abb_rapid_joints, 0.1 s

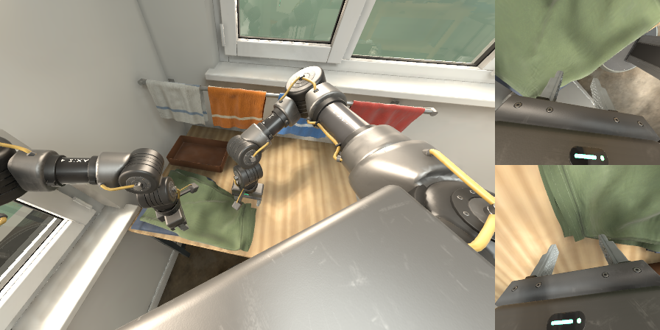R joints 87 19 -122 119 -62 -18 42, 387 -158 89, 0 0 -100, 59 81 0, 77. L joints 89 11 -113 115 -69 -11 106, 402 94 131, 0 0 -100, -100 -7 0, 53. Torso joints 795. Base. Head -25 53. Camera 118 -31 723, 55 -26 -79, -42 -91 0
T_ROB_R: MoveAbsJ [87.0,19.2,-121.6,118.8,-61.9,-17.6,42.3], vmax, fine, tool0;
T_ROB_R: g_MoveTo 76.8;
T_ROB_L: MoveAbsJ [89.1,11.2,-112.8,115.3,-69.5,-10.6,106.3], vmax, fine, tool0;
T_ROB_L: g_MoveTo 53.4;
Set_torso [795.0];
Set_base [0.0,0.0,0.0];
Set_head [-25.0,52.6];

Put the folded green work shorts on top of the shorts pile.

T_ROB_R: MoveAbsJ [86.5,18.7,-121.7,118.3,-61.8,-17.9,42.3], vmax, fine, tool0;
T_ROB_L: MoveAbsJ [88.3,4.5,-113.4,116.8,-69.4,-12.1,124.1], vmax, fine, tool0;
T_ROB_L: g_MoveTo 56.4;
Set_torso [796.2];
